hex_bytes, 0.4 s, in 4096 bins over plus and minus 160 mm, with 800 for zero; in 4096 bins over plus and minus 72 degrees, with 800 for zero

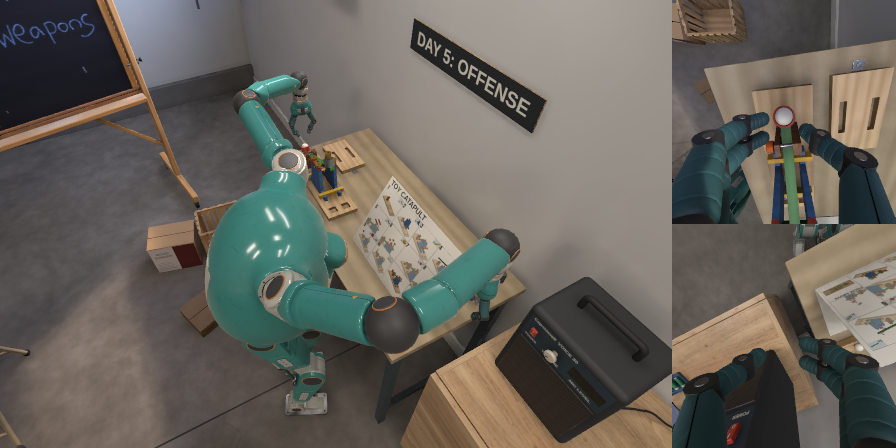R 327 873 505, 0 100 0, -9 0 100, 35, tips 0 -28 145, 12 24 146, -12 24 146. L -150 1043 1465, 1 100 -5, 96 0 29, 32, tips 0 25 146, 12 -24 147, -12 -24 147. Base. Camera 1204, 0 75 66, 100 1 0

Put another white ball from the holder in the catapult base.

800800800800800800B5A8008148008007FA8018007FA8017F78027CB80383A870C0C800800800800800800800800800800800800
